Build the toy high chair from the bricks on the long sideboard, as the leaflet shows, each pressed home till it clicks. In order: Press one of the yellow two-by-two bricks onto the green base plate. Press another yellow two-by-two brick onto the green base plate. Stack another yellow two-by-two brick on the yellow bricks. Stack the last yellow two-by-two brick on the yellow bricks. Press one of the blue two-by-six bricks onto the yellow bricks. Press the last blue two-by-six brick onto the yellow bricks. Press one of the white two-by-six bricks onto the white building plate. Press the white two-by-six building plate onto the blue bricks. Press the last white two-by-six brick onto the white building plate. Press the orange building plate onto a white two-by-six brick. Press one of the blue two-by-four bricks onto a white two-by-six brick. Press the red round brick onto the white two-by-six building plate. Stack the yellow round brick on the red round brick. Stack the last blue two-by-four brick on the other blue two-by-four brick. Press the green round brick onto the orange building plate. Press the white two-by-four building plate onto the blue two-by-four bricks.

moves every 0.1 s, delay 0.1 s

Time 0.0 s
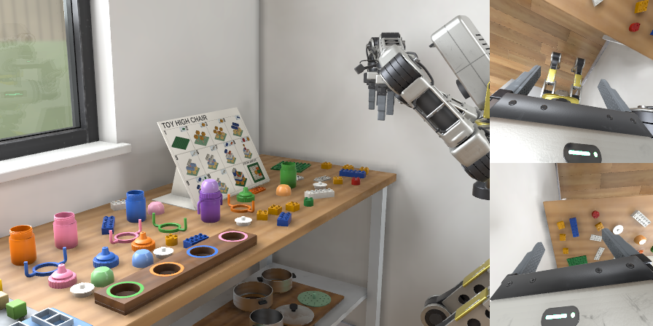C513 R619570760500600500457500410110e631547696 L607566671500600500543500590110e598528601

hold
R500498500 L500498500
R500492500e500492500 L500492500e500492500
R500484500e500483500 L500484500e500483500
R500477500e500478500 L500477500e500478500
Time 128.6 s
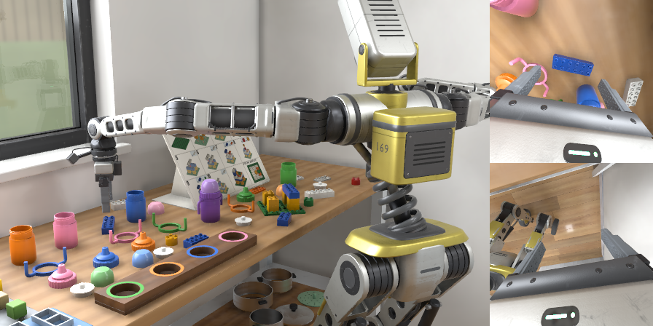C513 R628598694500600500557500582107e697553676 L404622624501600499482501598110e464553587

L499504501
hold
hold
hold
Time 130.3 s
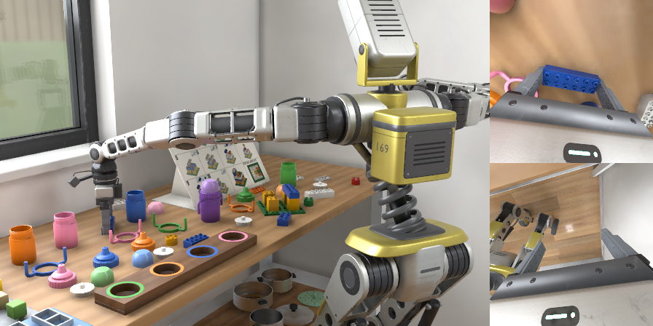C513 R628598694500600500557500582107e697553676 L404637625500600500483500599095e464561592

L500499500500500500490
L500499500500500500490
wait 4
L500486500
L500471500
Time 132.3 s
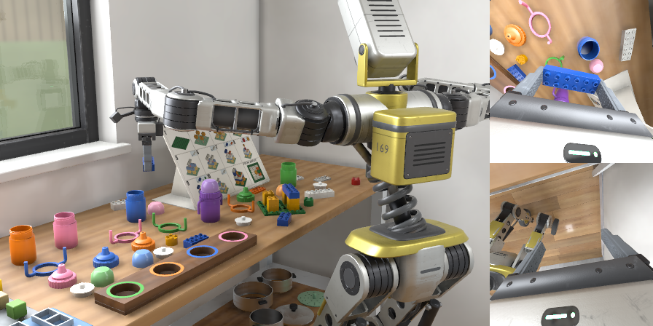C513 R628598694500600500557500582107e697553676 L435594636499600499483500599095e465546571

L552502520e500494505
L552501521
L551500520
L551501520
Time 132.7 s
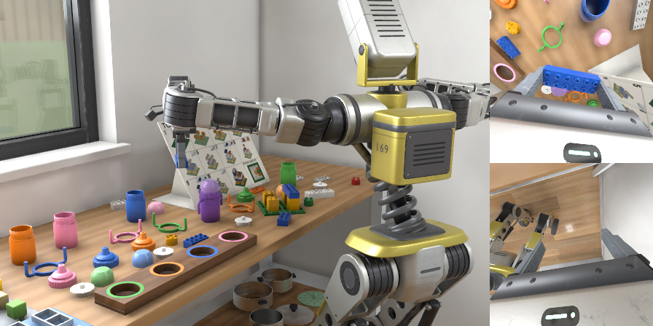C513 R628598694500600500557500582107e697553676 L457594645499600500483500599095e465544573

L551500520501501499500
L551500520e501488523
L550500519e503485528
L550500519e505484532
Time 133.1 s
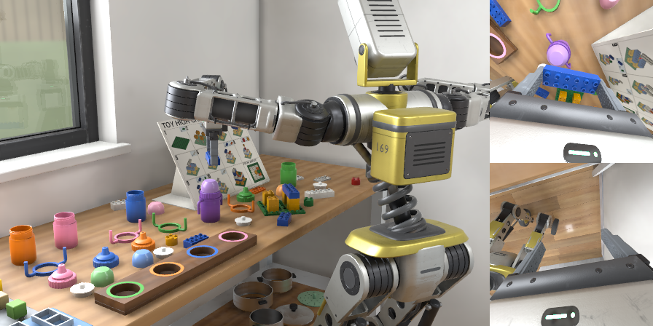C513 R628598694500600500557500582107e697553676 L479595653500600500484500599095e465540582

L551503519
L551506520
L548512519
L545520517e513495540
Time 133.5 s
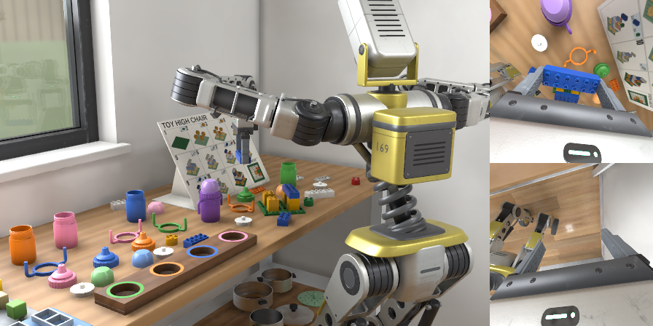C513 R628598694500600500557500582107e697553676 L501596661500600500484500599095e468534598

L538531514
L529540511
L517544507
L507542504
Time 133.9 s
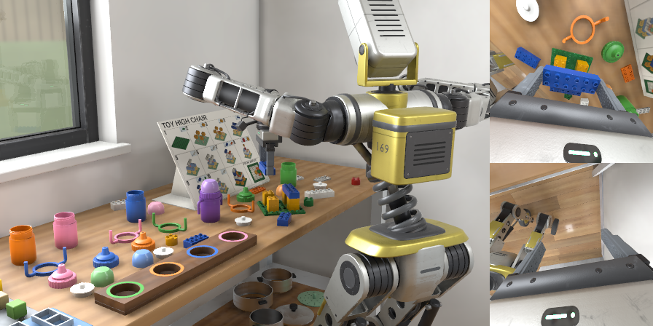C513 R628598694500600500557500582107e697553676 L518608667500600500484500599095e473535614

L501532501
L500520500
L500510500
hold
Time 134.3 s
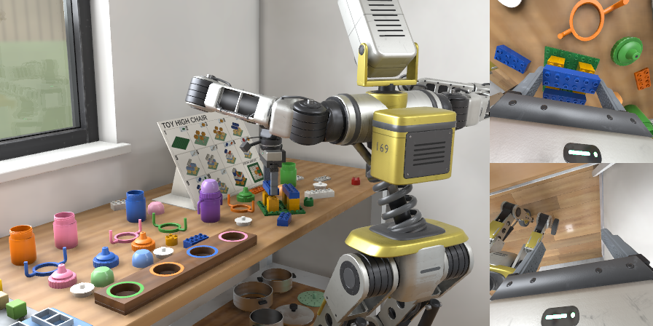C513 R628598694500600500557500582107e697553676 L520623668500600500484500599095e474542619

hold
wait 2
L499500499
L499501499
L499501499e501497500
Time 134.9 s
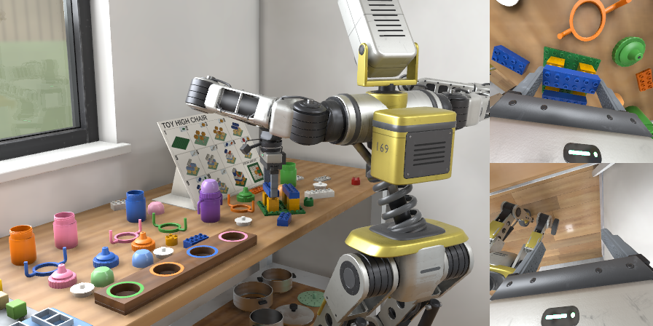C513 R628598694500600500557500582107e697553676 L520623668500600500484500599095e474543619

L500501499
L500502500
L500503500
L500505500
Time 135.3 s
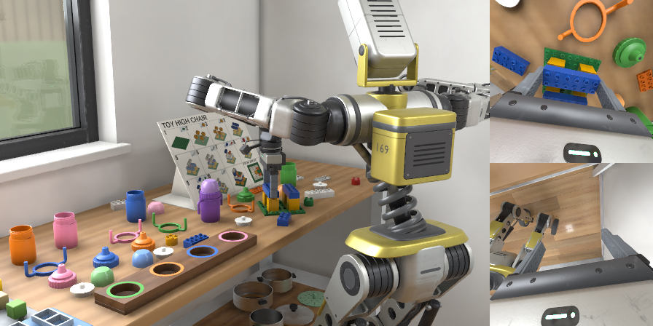C513 R628598694500600500557500582107e697553676 L520624668500600500484500599095e474542619

L500507500
L500510500
L500513500
hold
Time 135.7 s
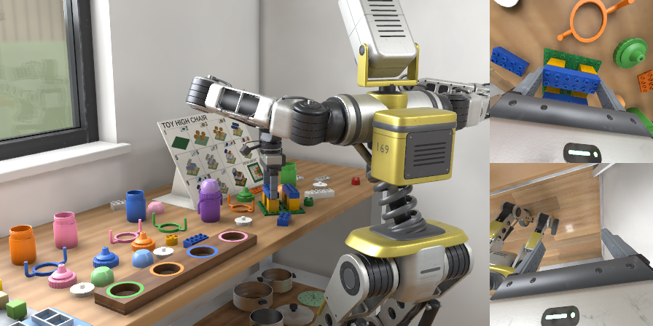C513 R628598694500600500557500582107e697553676 L520625668500600500484500599095e474543619

hold
L500510500
hold
L500509500
L500503500
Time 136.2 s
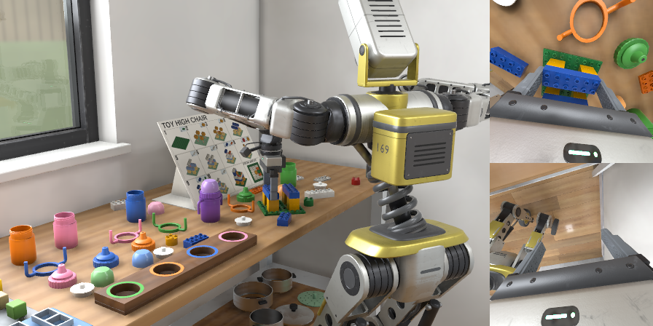C513 R628598694500600500557500582107e697553676 L520626668500600500484500599095e474543620

L500498500500501500512
L500497500
hold
hold
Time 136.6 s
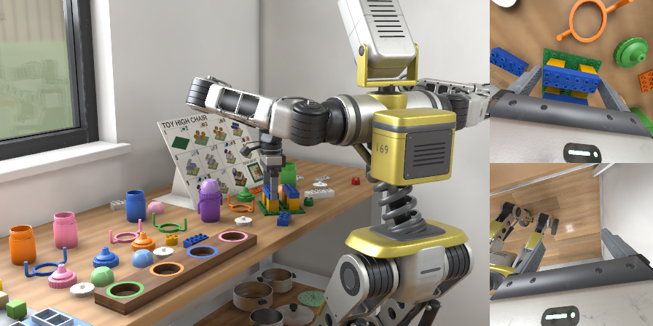C513 R628598694500600500557500582107e697554676 L520625668500600500485500599107e474543619

L500498500
L500486500
L499472499500499500500
L496460498500498499500
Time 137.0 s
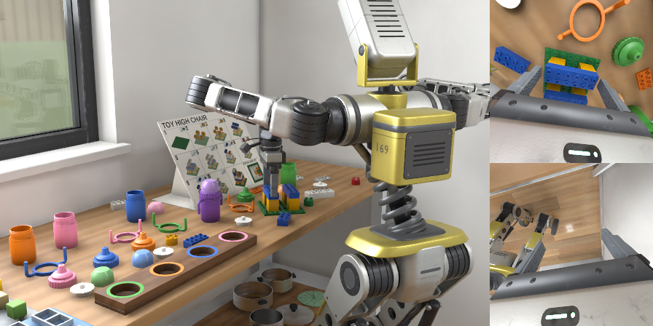C513 R628598694500600500557500582107e697553676 L520621668500600500484500599107e474542619

L491453496500496499500e496479480
L482455491500491498500
L474463486500486497500
L468476484501483496500
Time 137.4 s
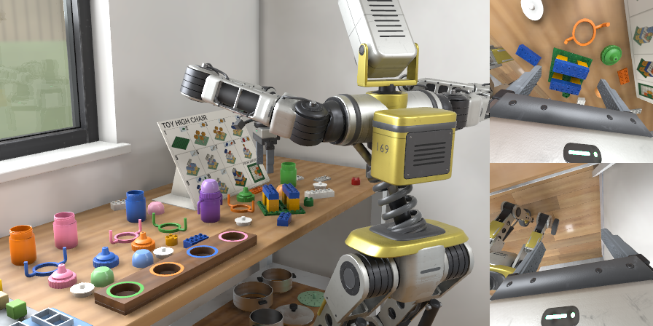C513 R628598694500600500557500582107e697553676 L514602665502600501474500597107e472534609

L465487483501482496500
L464494483501482496500
L465497483502482497500
L465498483502482497500
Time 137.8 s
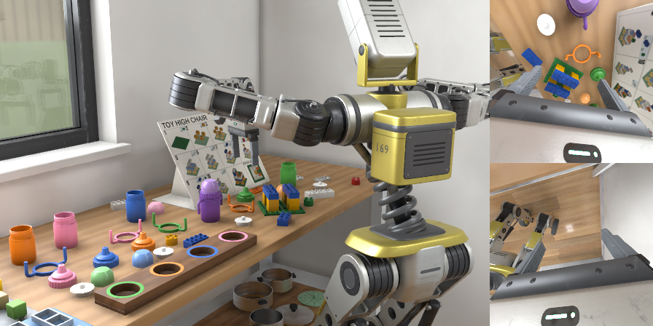C513 R628598694500600500557500582107e697553676 L499596658508600504450500586107e466537591

L465498484502482497500e498511465
L464498485503482497500
L465498486503482497500
L465499488503482498500
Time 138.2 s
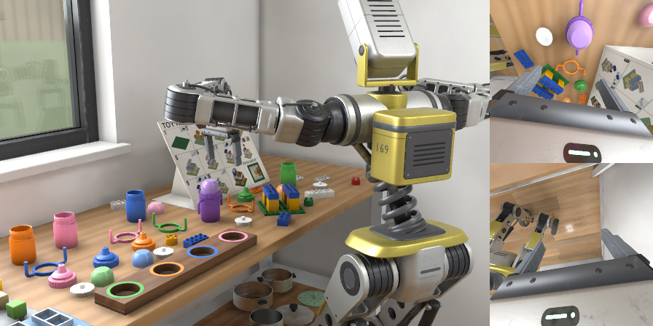C513 R628598694500600500557500582107e697553676 L486595652511599510430500572107e465543576

L465499491503482498500
L465499493503482498500
L466500495504482498500
L466500497504482498500
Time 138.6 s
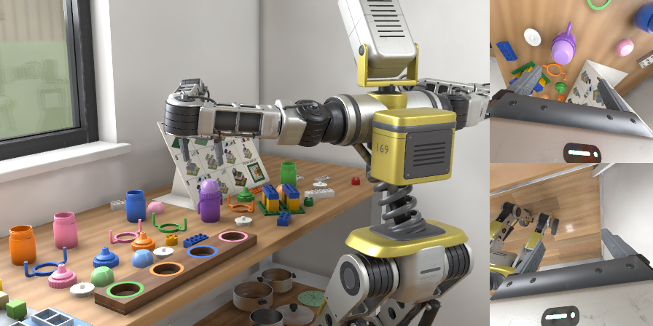C513 R628598694500600500557500582107e697553676 L468595647511598519412500547107e466549566

L466500499504482499500
L466501502504482499500
L466501504505482499500
L466501506505482500500
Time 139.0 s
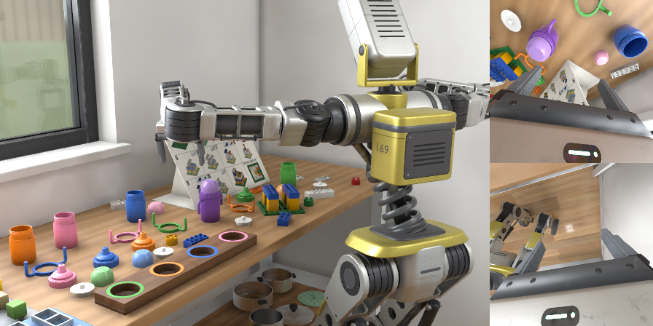C513 R628598694500600500557500582107e697553676 L454595647507596527402501522107e466551563

L467501508505482500500
L467502511505483500500
L467502513505483501500
L467503514505482501500e498492512
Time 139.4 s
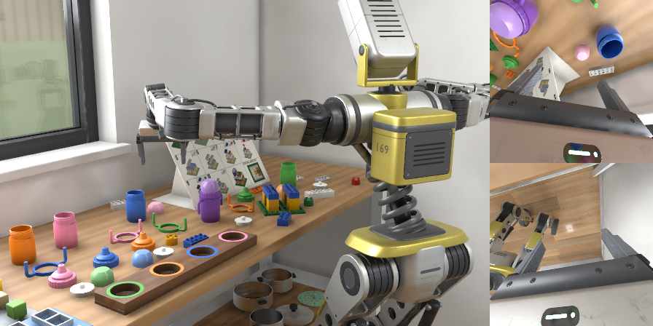C513 R628598694500600500557500582107e697553676 L439596651499594535400501495107e466551564

L467502515505482501500
L467502516505482502500
L467505517505482502500
L466510518505482503500
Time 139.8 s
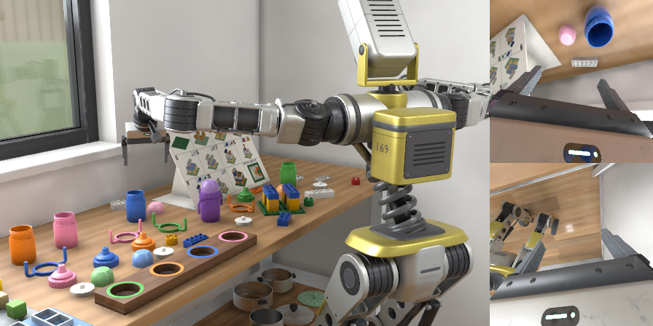C513 R628598694500600500557500582107e697553676 L424597658487591540405500468107e465548571

L466516520505483503500
L469527522504485503500
L473536524503489502500
L481542522502494501500
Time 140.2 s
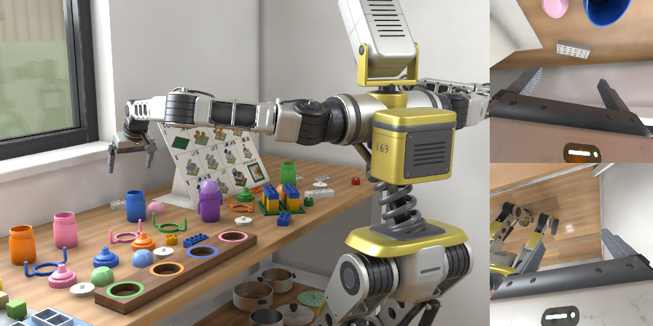C513 R628598694500600500557500582107e697553676 L411606667474587541415500447107e464547583

L489543519501497501500
L495535514
L498523510
L499511505
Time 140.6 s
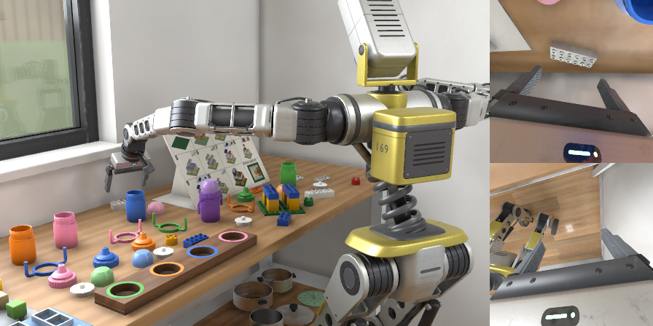C513 R628598694500600500557500582107e697553676 L406622675472587541418500443107e465554597

hold
hold
hold
L500514500500501500500
L500528500500502500500
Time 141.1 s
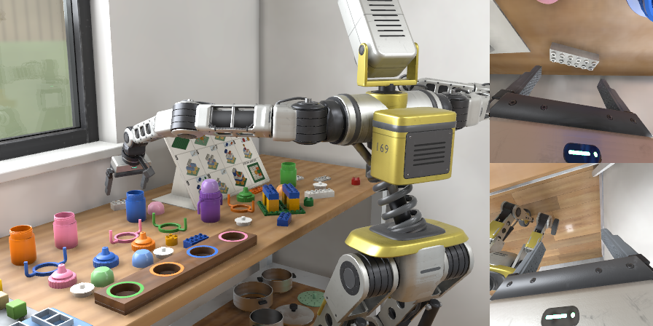C513 R628598694500600500557500582107e697553676 L406624675472587541418500443107e465556599

L499529500500502500500
L500521500
L500511499
hold
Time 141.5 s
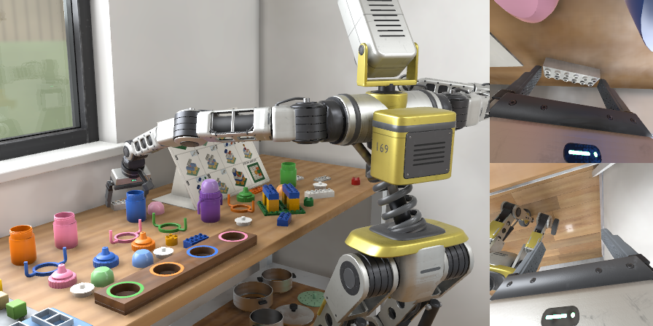C513 R628598694500600500557500582107e697553676 L406634675473587542417500445107e466562602

L500500500
L501500500500500500460
L500500500500500500460
L499500500500500500460
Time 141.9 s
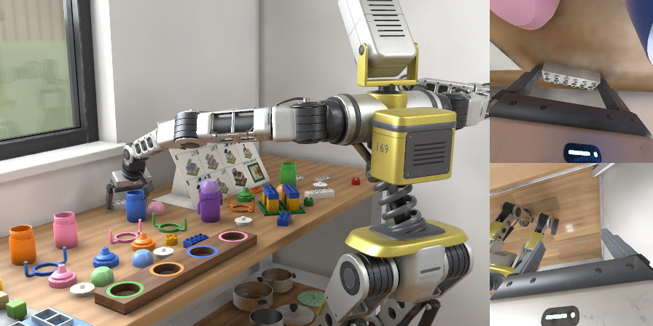C513 R628598694500600500557500582107e697553676 L406635675473587542416500445099e466562602

L500500500500500500490
L501500500500500500490
L500500500500500500490
hold
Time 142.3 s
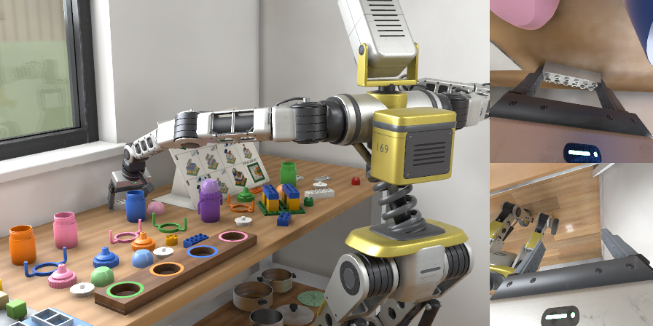C513 R628598694500600500557500582107e697553676 L406635675472586542416500445095e466562602

hold
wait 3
L500487500
L500474500e497481494
L502466496e495478487
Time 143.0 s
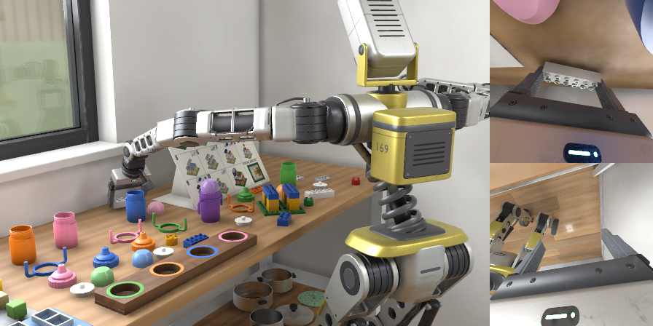C513 R628598694500600500557500582107e697553676 L406632675472586542416500445095e466561602

L504463492e496478479
L505457489e496478475
L507451487e498477472
L514451485500502500500
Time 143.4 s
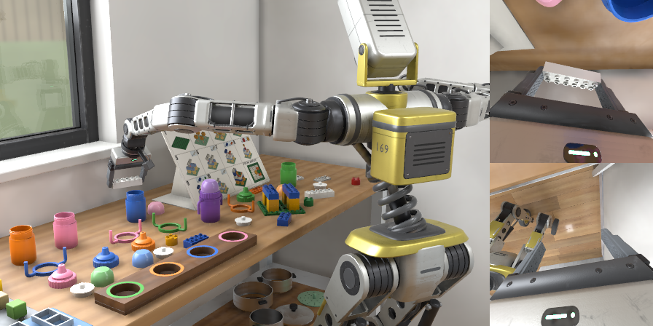C513 R628598694500600500557500582107e697553676 L407614672472586542416500445095e464551594

L522454483499504500500
L533464482499507499500
L542473482500509499500
L548483482500511500500
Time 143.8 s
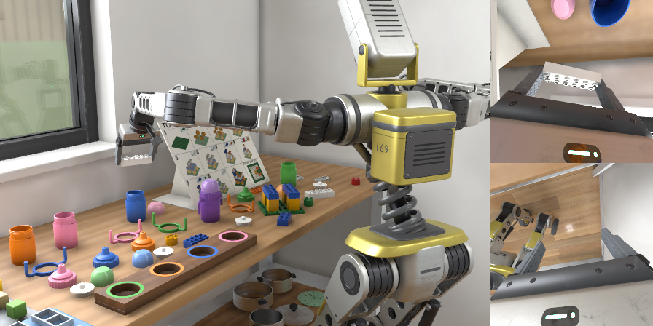C513 R628598694500600500557500582107e697553676 L419596664476587544413500451095e464546578

L552490483500512500500
L553494483500513499500
L553495483499513499500
L552495483499512499500
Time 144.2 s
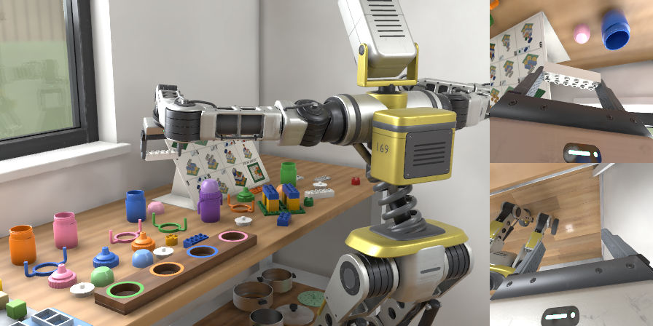C513 R628598694500600500557500582107e697553676 L441592656483586548405500467095e467551562

L548495484500511499500
L538496488500509499500
L526498492500507499500
L513499496
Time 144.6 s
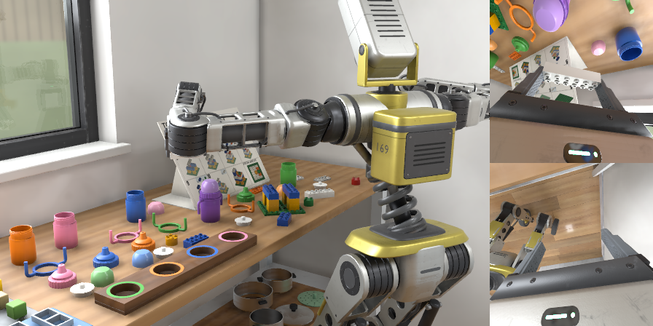C513 R628598694500600500557500582107e697553676 L459589650490586549402500481095e470557553

L504500499
hold
hold
B500500501
B500500508
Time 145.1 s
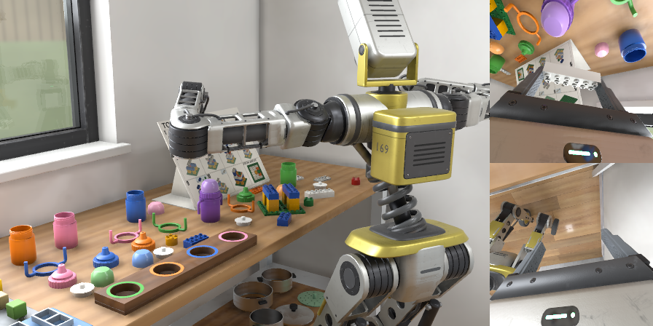C513 R628598694500600500557500582107e697553676 L461589650492586550401500483095e470558552

L500500500 B500500521
R499500500 L500500499 B500500536
B500500549
R499500500 L499500499 B500500560
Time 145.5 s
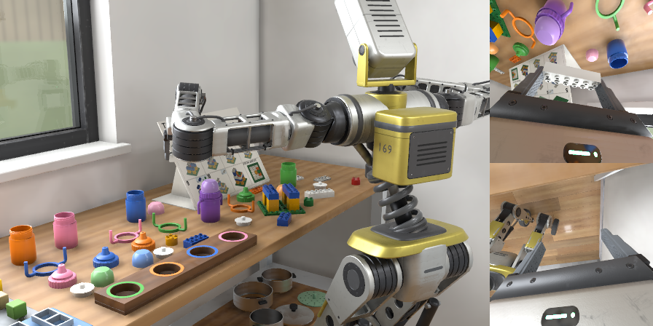C513 R620598697500600500551500586107e692553682 L457589639488587549403500476095e473558545

B500500567
L500500499 B500500571
B500500572
B500500570
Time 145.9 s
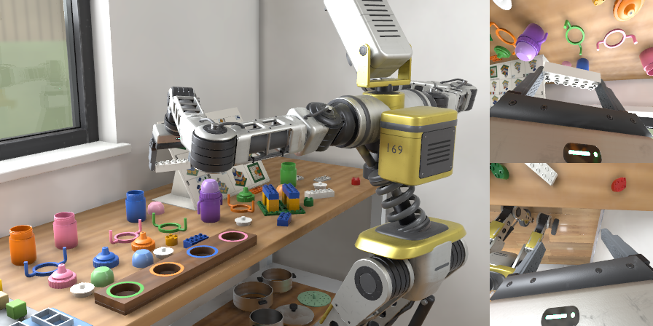C513 R602598700500600500535500594107e673553699 L451589614480586546409500459095e485558522

B500500564
L500500500499500500500 B500500554
B500500542
L500500501 B500500529
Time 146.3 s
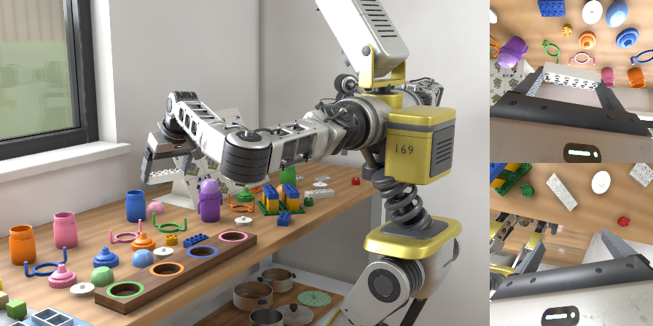C513 R579598699500600500514500599107e651553713 L450589583470587540419500441095e501558502

B500500515
R501500500 L500500502
hold
hold
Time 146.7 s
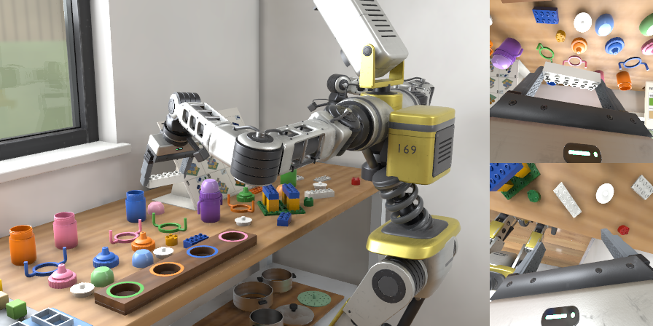C513 R575598698500600500510500599107e644553716 L451589578469587539422500438095e506558498

hold
R494503512500504500494
R488507525500508500485
R483511536500512500500
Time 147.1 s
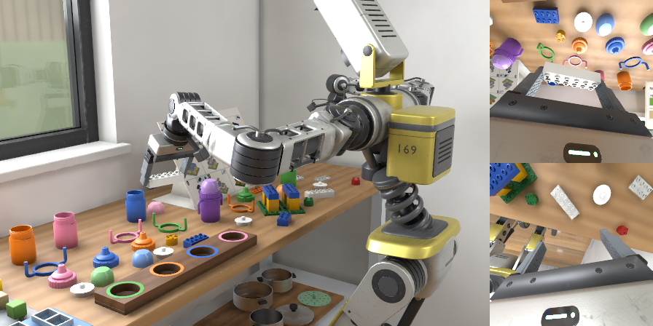C513 R574599702500600500515500599093e644553716 L451589578469587539422500438095e506557498

R480513542501514500491
R479514545501515500500
R478514546500515500490
R478514547500516500500
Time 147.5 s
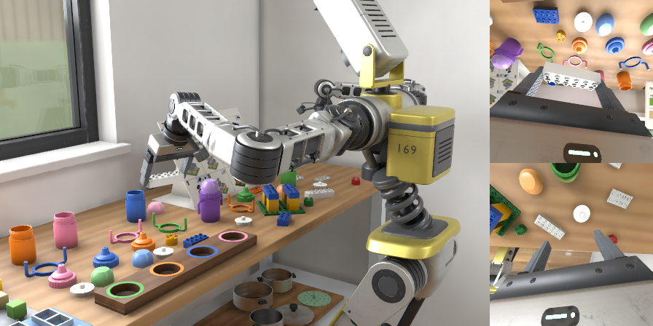C513 R565604720500600500535500594074e638555718 L451589578469587539422500438095e506557498

R478514547501516500491
R478514546501515501500e472501505
R478514546501515501491
R478515546501515500500
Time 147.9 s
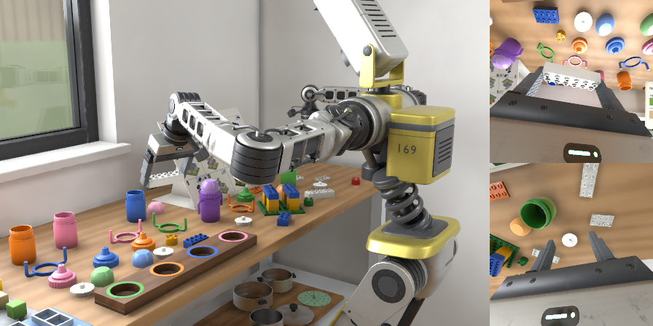C513 R556610740500600499555501583056e627557720 L451589578469587539422500437095e506557498

R478518545501515500493
R479521542501514500500
R482522537501512500500
R488521525501508501500
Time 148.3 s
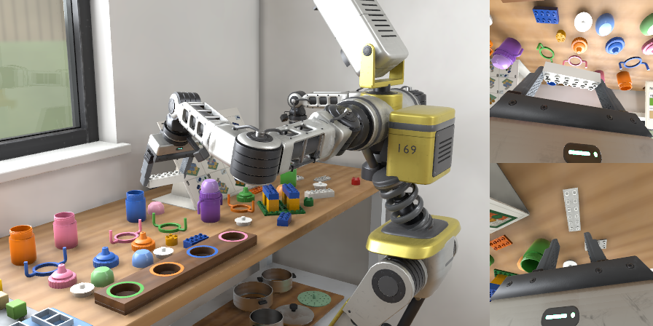C513 R547619759501600499572500569048e610559720 L451589578469587539422500437095e506557498

R493518513501504501500
R497510505
R498504501501501500497
hold
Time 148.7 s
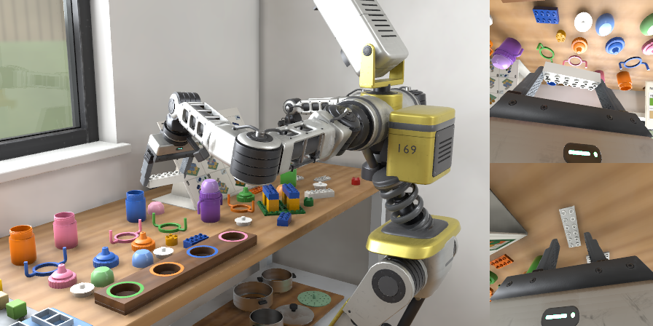C513 R545625764500600500576500565048e600563719 L451589578469587539422500438095e506557498

R500500500500500500500
hold
hold
hold
R499515501500501500500
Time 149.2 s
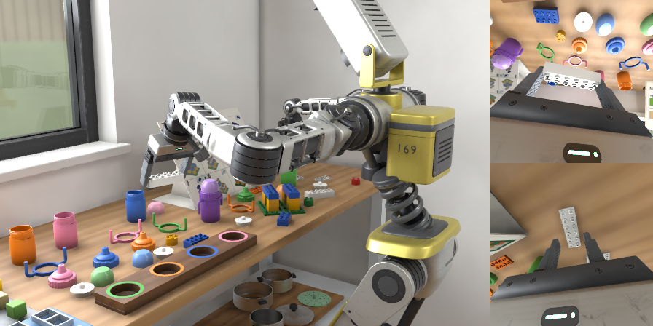C513 R545625764500600500576500565045e600563719 L451589578469587539422500438095e506557498

R499529501500502500500
R499531500500502500500
R500523500
R500513500
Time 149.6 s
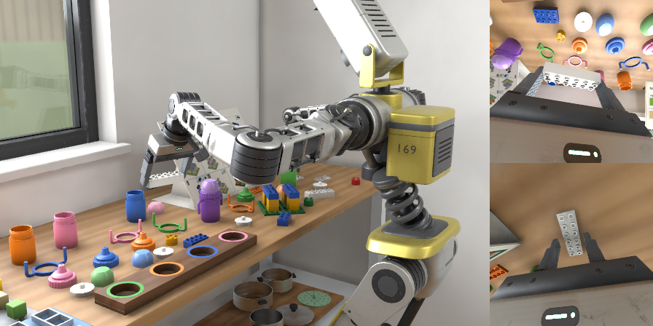C513 R545634765500600500577500563045e598567717 L451589579469587539422500438095e506557498

hold
hold
R500501501500500500460
R500501501500500500460
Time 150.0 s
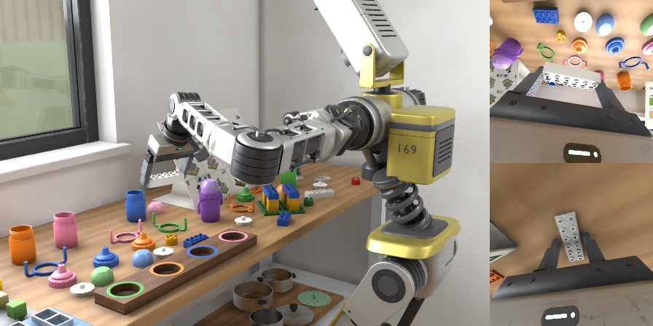C513 R545637764500600500578500563045e597568717 L451589578469587539422500438095e506557498

R500501500500500500460
R501501500500500500490
R501501500500500500490
R501501500500500500490
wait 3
